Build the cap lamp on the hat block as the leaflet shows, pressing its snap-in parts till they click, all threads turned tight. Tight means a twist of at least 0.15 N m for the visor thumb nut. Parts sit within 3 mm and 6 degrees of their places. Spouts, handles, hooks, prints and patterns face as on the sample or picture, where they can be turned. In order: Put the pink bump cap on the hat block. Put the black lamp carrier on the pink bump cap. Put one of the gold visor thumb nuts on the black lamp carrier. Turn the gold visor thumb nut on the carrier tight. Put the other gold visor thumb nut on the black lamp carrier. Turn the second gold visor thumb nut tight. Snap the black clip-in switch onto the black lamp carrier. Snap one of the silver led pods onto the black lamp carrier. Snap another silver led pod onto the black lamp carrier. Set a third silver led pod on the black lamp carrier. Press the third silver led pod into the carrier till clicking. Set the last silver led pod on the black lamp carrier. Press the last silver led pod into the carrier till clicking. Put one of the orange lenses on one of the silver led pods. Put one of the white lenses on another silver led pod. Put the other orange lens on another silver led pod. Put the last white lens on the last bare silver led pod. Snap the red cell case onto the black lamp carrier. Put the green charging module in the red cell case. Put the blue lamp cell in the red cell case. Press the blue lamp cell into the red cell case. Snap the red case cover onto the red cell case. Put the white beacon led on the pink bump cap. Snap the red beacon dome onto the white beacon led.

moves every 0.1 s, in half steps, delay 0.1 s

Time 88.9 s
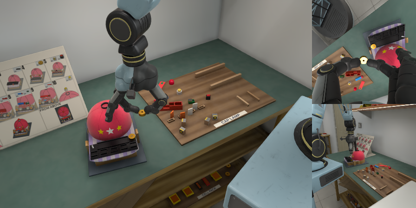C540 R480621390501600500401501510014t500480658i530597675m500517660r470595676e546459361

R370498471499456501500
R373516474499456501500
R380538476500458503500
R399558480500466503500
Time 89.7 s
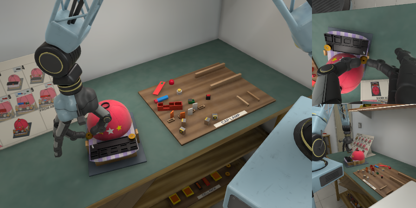C540 R441636381501600499406501465014t500480658i530595676m500517660r470594676e516477369

R503518503
hold
hold
hold
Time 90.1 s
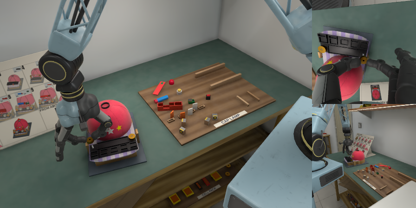C540 R441640381500600499406500465014t500480658i530595676m500517660r470594676e513480370

R501506499
R501512499500498503500
R501516499
R501514501
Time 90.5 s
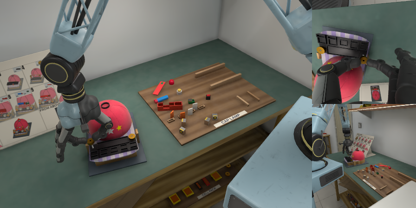C540 R441642381499600499407499464014t500480658i530595676m500517660r470594676e513480370

R500512500
R500510500
R500506500
R500504500
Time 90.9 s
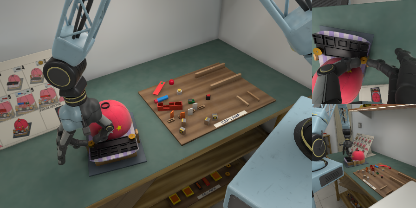C540 R441644381499600499407499464014t500480658i530595676m500517660r470594676e512481370

hold
hold
hold
R501502501
R500506500
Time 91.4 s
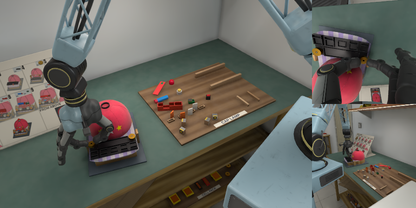C540 R441644381499600499407499464014t500480658i530595676m500517660r470594676e511482370

R500508500
R500506500500504500500
R501502501500524500500
R501502501500548500500
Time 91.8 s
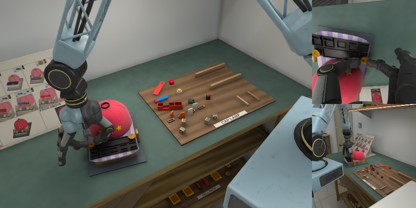C540 R441645381499600499405499470014t500480658i530595676m500517660r470594676e510482370

R501502501500576500500
R501502501500594500500
R501502499500592500500
R501502499500576500500
